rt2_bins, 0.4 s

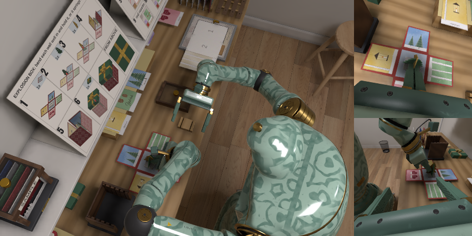R 455 -121 935, -5 88 -48, 96 17 21, 110. L 521 39 858, 59 6 -81, 10 -100 0, 1. Base. Camera 272 429 2077, 18 -43 -88, -91 -42 2

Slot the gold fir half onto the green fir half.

0 137 129 135 70 138 129 0 128 128 128 128 128 128 254 128 128 128
